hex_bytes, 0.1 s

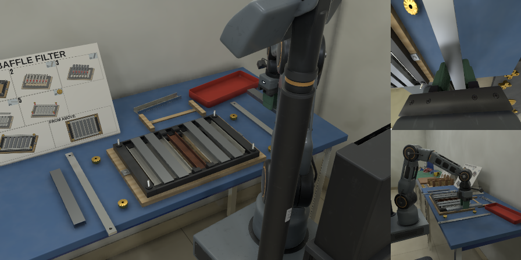R 257 680 1176, -1 100 -1, 86 1 51, 29. Base. Camera 766, 1 56 83, 100 -1 0

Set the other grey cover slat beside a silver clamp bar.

8008768DD800800800FF0800800800
